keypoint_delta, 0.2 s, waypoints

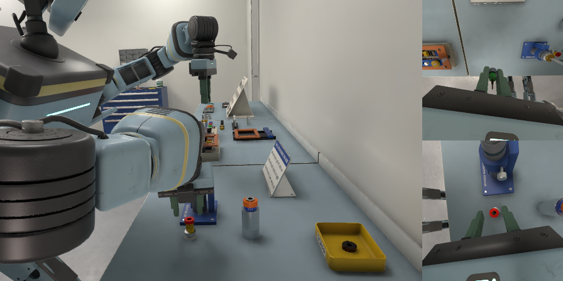R -65 314 628, -3 89 45, 100 0 8, 40. L -21 112 963, -1 100 0, -28 0 -96, 16. Base. Camera 386, -1 25 97, 100 4 0

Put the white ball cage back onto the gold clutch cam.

R500502500500500500500500500 L500499500504500516495500484 B500500500
